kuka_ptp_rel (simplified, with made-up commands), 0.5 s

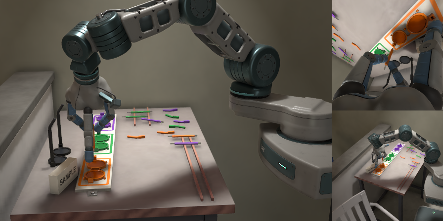R joints 48 -67 44 72 58 65 -25, 602 -137 109, -6 -40 -92, 99 -16 0, 6, tips 0 -12 157, 119 0 143, 0 13 157, -119 0 143. Torso joints 546. Base. Camera 657 936 494, -22 -93 -31, -97 23 0

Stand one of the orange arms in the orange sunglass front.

PTP_REL {A1 2.87, A2 -3.15, A3 2.80, A4 -2.02, A5 -1.27, A6 -0.32, A7 1.69}
GRIP(0.2)
